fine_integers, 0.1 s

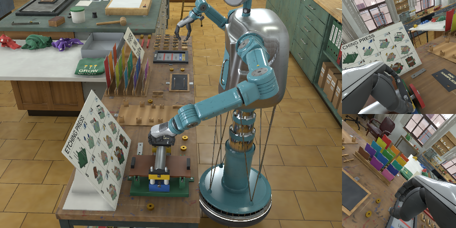R 345 -420 210, 0 0 -100, 100 0 0, 27, tips 14 26 124, 21 68 125, 4 68 125. L 421 525 119, 0 -35 -94, -100 0 0, 47, tips 14 -4 125, 15 -89 126, 6 -45 63. Base. Camera 340 1636 949, 3 -85 -53, -100 -4 0
34487,-42041,21002,-22235,-22158,4,2715,1448,2563,12395,2103,6762,12506,376,6795,12534,42088,52540,11895,20250,-20300,3722,4745,1388,-433,12477,1506,-8874,12592,615,-4480,6296,0,0,0

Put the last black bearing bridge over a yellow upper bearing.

34479,-42050,21003,-22235,-22158,2,2737,1460,2551,12397,2098,6721,12504,378,6809,12540,42087,52541,11394,20256,-20297,3706,3223,1507,-3427,12184,1706,-6011,12293,615,-4483,6287,-1,-4,0
